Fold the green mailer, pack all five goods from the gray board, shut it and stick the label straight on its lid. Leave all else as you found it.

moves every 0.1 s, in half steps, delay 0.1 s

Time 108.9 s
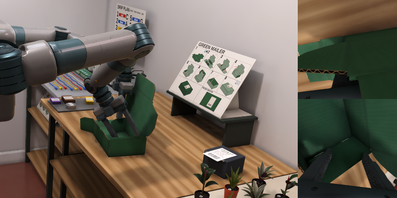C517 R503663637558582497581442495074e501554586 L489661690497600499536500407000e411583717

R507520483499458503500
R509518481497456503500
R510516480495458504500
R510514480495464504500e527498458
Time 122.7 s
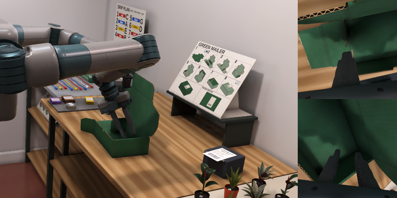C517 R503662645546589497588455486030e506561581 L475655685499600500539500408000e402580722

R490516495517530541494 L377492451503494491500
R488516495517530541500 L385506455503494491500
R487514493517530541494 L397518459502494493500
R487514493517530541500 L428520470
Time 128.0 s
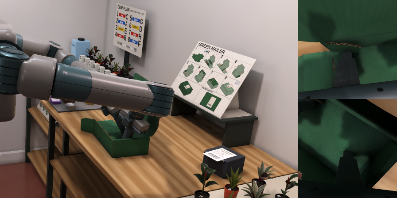C517 R497678644477595521570531436000e520591549 L496675682545587522543500410000e401600719

L448430542492500496500
L466432538483500493500
L481434533476500491500
L483440526474500491500
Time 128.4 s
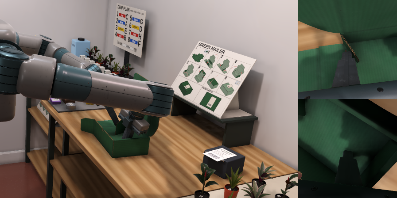C517 R497678644477595521570531436000e520591549 L488665687547586519543497410000e389595725

L458454505478500505500e447460519
L425472482486500521500
L400482462491502537500
L387490454495504544500
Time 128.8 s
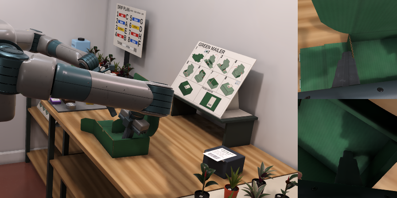C517 R497678644477595521570531436000e520591549 L482657689547588509543486411000e379589728

L384490451496504547500
L381492450496504547500e513470502
L384500453496504545500
L392508457495504544500
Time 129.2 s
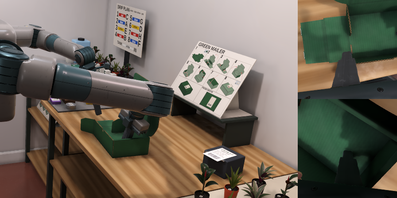C517 R497678644477595521570531436000e520591549 L464655682526596505544493410000e379585729

L423510470498502532500
L457508482
hold
L495502497499500504500
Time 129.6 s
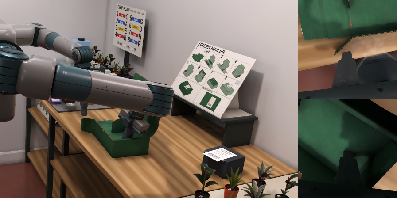C517 R497678644477595521570531436000e520591549 L451656676508600503543500410000e381583728

hold
hold
L501538502
L501576502
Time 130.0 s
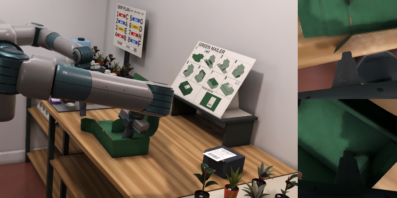C517 R497678644477595521570531436000e520591549 L450657676506600503543500410000e381583728

L501610502
L504614507e503554491
L512584530
L522548556
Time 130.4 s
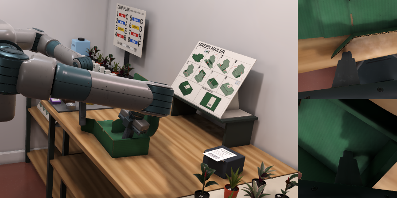C517 R497678644477595521570531436000e520591549 L450670676506600503543500410000e382590727

L536518568
L548506566501500497500
L558500551501500496500
L566500536503500495500
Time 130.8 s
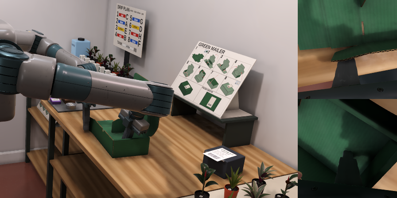C517 R497678644477595521570531436000e520591549 L455676685506600503543500410000e381591727

L572500517
L577500499500500500500
L574500476498500507500e583500476
L567500460493500513500
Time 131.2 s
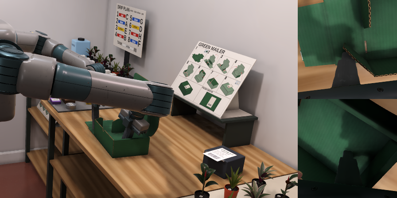C517 R497678644477595521570531436000e520591549 L465676689508600504543500410000e387592726

L553500448491500519500
L540500441489500525500
L523498434486500530500
L507498429485500532500
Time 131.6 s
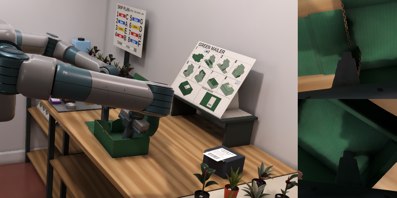C517 R497678644477595521570531436000e520591549 L474676682499600499543500410000e401592721

L488498430489500525500
L476500438
L478500457
hold
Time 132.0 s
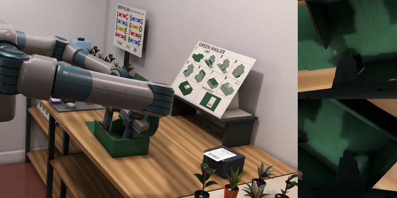C517 R497678644477595521570531436000e520591549 L474676672485599493543500410000e411594716

hold
hold
hold
L500500500
L512494517
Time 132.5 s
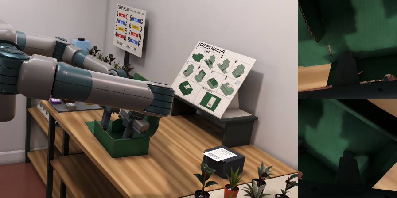C517 R497678644477595521570531436000e520591549 L472676669485599493543501410000e411594716

L523486539499500498500
L522474564506500486500e476476518
L512470578512500473500e446470534
L489474583516500465500e414474546
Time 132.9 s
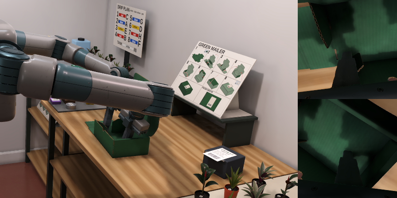C517 R497678644477595521570532436000e520591549 L475674675488599494543500410000e410593716

L470486583514500466521e397484547
L464494593e400486542
L470500604501500489534
L477500612495500497500
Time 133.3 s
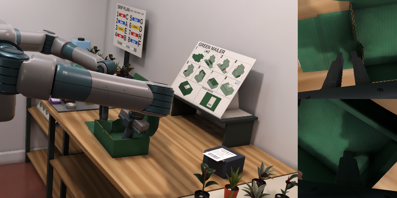C517 R497678644477595521570531436000e520591549 L471671688504600501543500410035e395589724

L481500617492500502521
L481502619491500505500
L483500612491500505500
L487500584
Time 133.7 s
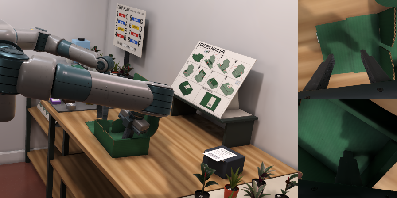C517 R497678644477595521570531436000e520591549 L468671707503600497543496410064e385588727

hold
hold
hold
hold
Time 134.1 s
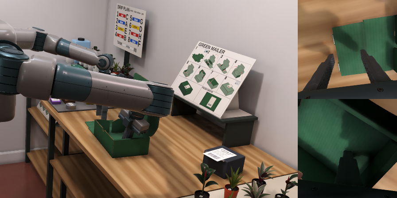C517 R497678644477595521570531436000e520591549 L467671715502600495543495410064e382588728

hold
hold
hold
L501502497
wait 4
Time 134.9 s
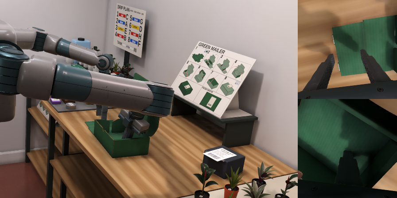C517 R497678644477595521570531436000e520591549 L467671714502600495543495410064e382588728

L500520500
L500540500e505512496
L500548500
L500542500
L500526500
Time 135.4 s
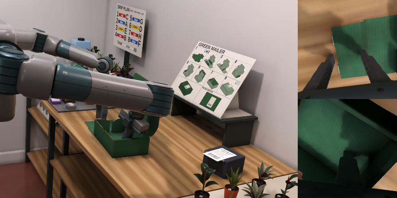C517 R497678644477595521570531436000e520591549 L467676715502600495543495410064e383589727

L502512499
L506506492
L509506482
hold
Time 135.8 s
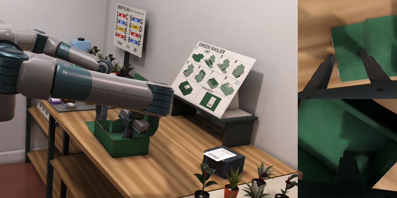C517 R497678644477595521570531436000e520591549 L466678715502600496543496410064e383590727

L509504482
hold
hold
L504504492
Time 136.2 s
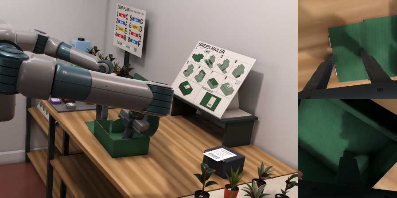C517 R497678644477595521570531436000e520591549 L467678713502600497543496410065e384591727

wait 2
L505496490
L505486490
L508474485
L509464482
L510460480
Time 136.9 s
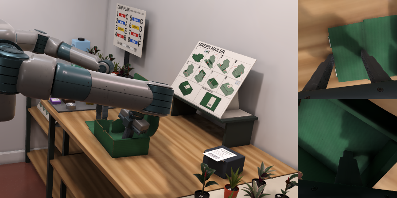C517 R497678644477595521570531436000e520590549 L467677713502600497543496410066e384590727

L513460475
L514462472
L517464467
L518468463
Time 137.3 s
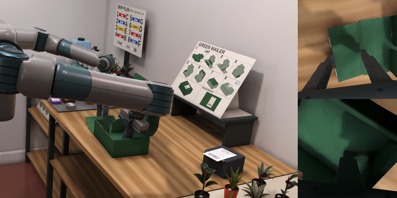C517 R497678644477595521570531436000e520590549 L468671712501600497544497410066e385588727

L516468465495502497490
L504460492
L489452525491502497464e468478510
L473472555488500495500e450484514
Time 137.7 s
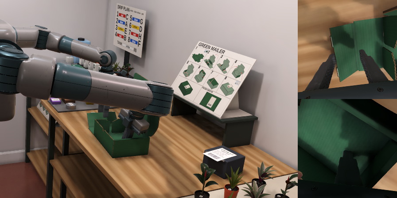C517 R497678644477595521570531436000e520590549 L469665709501600498543497410058e386585727

L463500568486500494477e437496514
L458530572487500493500
L459552563487500493495
L472580545
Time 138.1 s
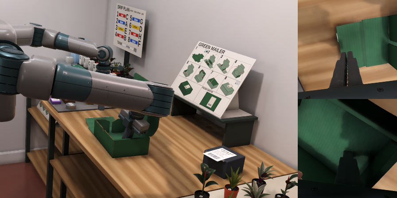C517 R497678644477595521570531436000e520591549 L465663718504600491543491410004e378584729

L484594524
L494578508
L498548501
hold
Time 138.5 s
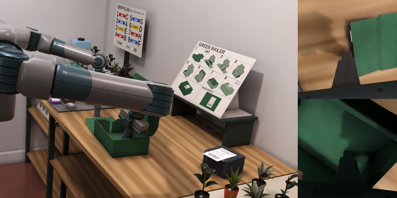C517 R497678644477595521570531436000e520591549 L461675723505599487543486411000e375590729

hold
hold
hold
L506500486
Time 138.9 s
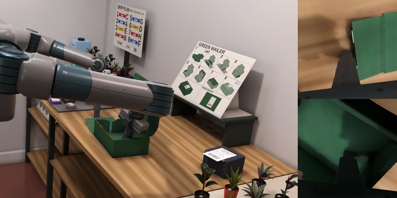C517 R497678644477595521570531436000e520591549 L461678723506599488543487411000e374591729

L511496474
L513478469497500499500
L514456470495500497500
L515434468490500495500e499474504
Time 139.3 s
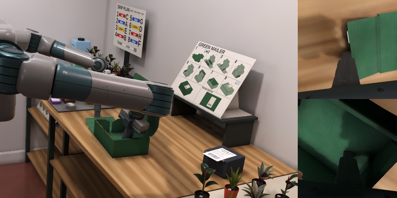C517 R497678644477595521570531436000e520591549 L462676721506599488543486411000e375591728

L517422461486500494512
L520414456483500493500
L524414450482500491520
L527420447481500491500
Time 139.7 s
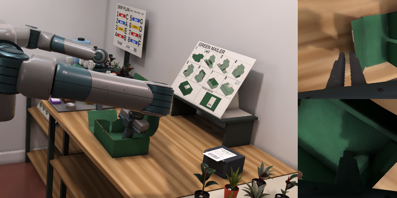C517 R497678644477595521570531436000e520590549 L464664715509598481542479412025e374586729

L529428440478500490519
L533444433475500489500
L537462425473500488512
L541482418473500488500e511514496
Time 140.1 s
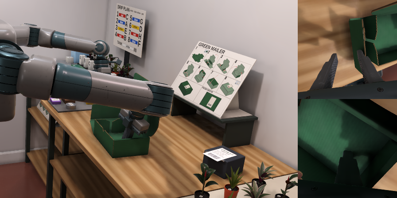C517 R497678644477595521570531436000e520591549 L468653706514594470540467415060e374584729

L545500410473500488506e517520495
L547516403475500487500
L547530403478500490500
L539542416487500493500
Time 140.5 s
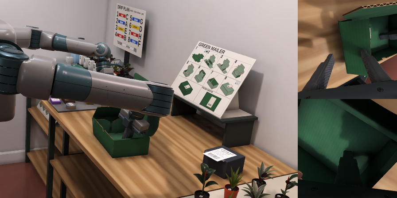C517 R497678644477595521570531436000e520591549 L475653692520588457538452420066e377587729

L530548436497500499493
L518544459511500503500
L509536476521500506494
L504528486525500507500
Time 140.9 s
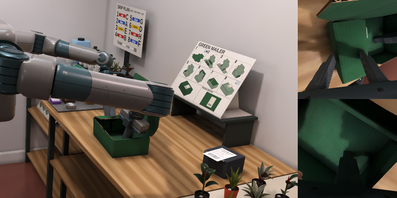C517 R497678644477595521570531436000e520591549 L480660682521587456537451421054e382592727

L501524491530500507495
L502520493532500509500
L501518496533500513495
L500518500536498514500
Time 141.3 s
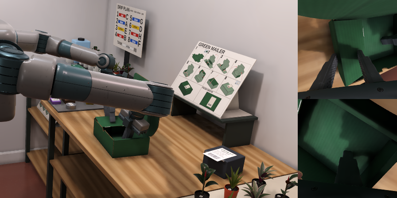C517 R497678644477595521570531436000e520591549 L480663681518594470539466415044e387590726

L501516502536498514500e564478482
L502514506532502515500e560476483
L501512510528508516500
L500510513523510518500
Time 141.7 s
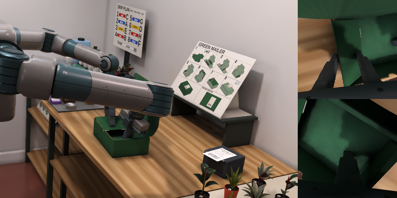C517 R497678644477595521570531436000e520591549 L480665681511599488541485410044e395587724

L500508515523514518505
L501506516524522516500
L502504518525532511508
L504502518525540507500
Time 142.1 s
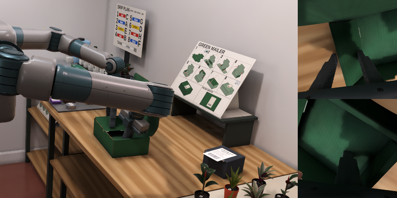C517 R497678644477595521570531436000e520591549 L480666683501600499534499406054e404585721

L504500518527544506504
L502500520529548505500
L504498518529548505500
L504496518530544503500
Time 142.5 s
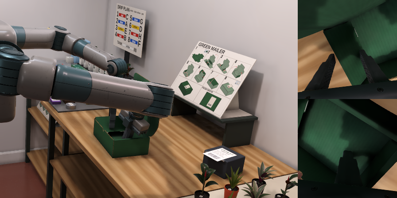C517 R497678644477595522570532436000e520591549 L481666684500599513511512401059e409583718

L506492511531542499508
L508490504532540496500
L507490502534538494504e525482486
L507490502534536494500e525482486
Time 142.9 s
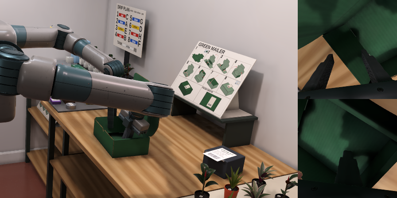C517 R497678644477595521570532436000e521591549 L482665686505596528489529405072e413580717

L508490499534536494503
L509488501534536494500
L509488501534538494500
L509490501527540493500
